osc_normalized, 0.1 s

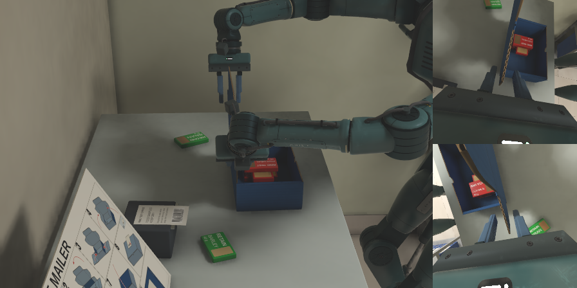R 599 -109 185, 0 32 -95, 100 -1 -1, 35. L 590 196 161, 2 -71 -70, -100 -2 0, 35. Base. Camera 659 1462 850, -1 -89 -45, -100 2 -1

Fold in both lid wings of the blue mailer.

[-0.001, -0.003, 0.002, 0.000, 0.000, 0.000, 1.00, -0.003, 0.002, -0.002, 0.000, 0.000, 0.000, 1.00, 0.000, 0.000, 0.000]
